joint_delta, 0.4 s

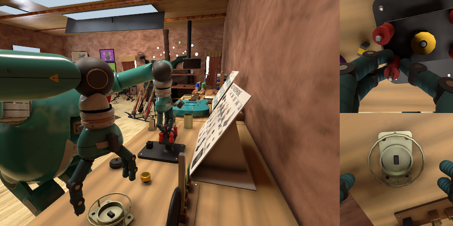R joints 123 95 -84 118 105 -87 -20, 454 -305 81, 0 1 -100, 36 93 1, 104, tips 0 -61 145, 12 60 147, -12 60 146. L joints 132 48 -84 98 -76 92 -26, 490 50 87, 1 11 -99, -24 -96 -11, 6, tips 0 12 145, 12 -11 147, -12 -12 147. Torso joints 337. Base. Camera 657 -566 328, -22 94 -26, 97 23 -1

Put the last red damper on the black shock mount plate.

R500500500501500500500501t500500500i500500500m500500500 L500500500500500500500506t500504500i500497500m500497500 B500500500
